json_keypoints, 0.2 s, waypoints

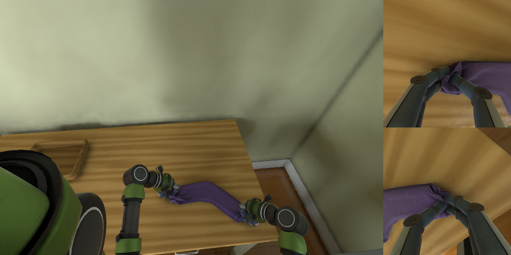R 411 -98 763, 7 17 -98, -39 -90 -19, 0, tips 0 -9 146, 12 3 147, -12 4 147. L 385 237 763, 10 -16 -98, 53 -83 19, 0, tips 0 12 146, 12 -3 147, -12 -4 147. Base. Head 21 47. Camera 104 29 1566, 64 24 -73, 36 -93 0
{"right": {"points": [401.7, -119.2, 880.3, 414.5, -89.2, 764.4, 406.7, -107.3, 760.6], "thumb": [0.0, -9.3, 145.8], "index": [11.5, 3.5, 147.3], "middle": [-11.5, 4.2, 146.7]}, "left": {"points": [373.0, 256.1, 880.5, 390.4, 229.1, 764.4, 379.8, 245.6, 760.7], "thumb": [0.0, 11.7, 146.1], "index": [11.5, -3.1, 147.5], "middle": [-11.5, -3.8, 146.7]}, "base": [0.0, 0.0, 0.000], "head": [0.364, 0.819]}

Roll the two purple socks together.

{"right": {"points": [401.7, -118.7, 876.8, 413.9, -88.9, 760.7, 406.1, -107.2, 756.9], "thumb": [0.0, 17.8, 129.4], "index": [11.5, -19.2, 134.6], "middle": [-11.5, -16.3, 135.4]}, "left": {"points": [373.7, 255.2, 877.2, 390.5, 228.3, 761.0, 379.9, 244.9, 757.4], "thumb": [0.0, -15.9, 129.8], "index": [11.5, 18.7, 134.5], "middle": [-11.5, 15.6, 135.2]}, "base": [0.1, -0.1, 0.000], "head": [0.364, 0.821]}
